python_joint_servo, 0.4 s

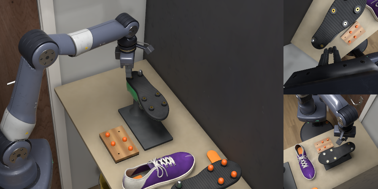R joints -35 29 65 0 81 -138, 470 294 262, 7 5 -100, -12 -99 -6, 17. Torso joints 553. Camera 377 -1030 1442, 8 71 -70, 100 -7 4
arm.servo_j([-0.619, 0.508, 1.140, 0.005, 1.405, -2.404])
arm.gripper.move(0.017)
torso.move(0.553)

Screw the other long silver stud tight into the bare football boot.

arm.servo_j([-0.673, 0.664, 0.953, 0.000, 1.518, -2.879])
arm.gripper.move(0.000)
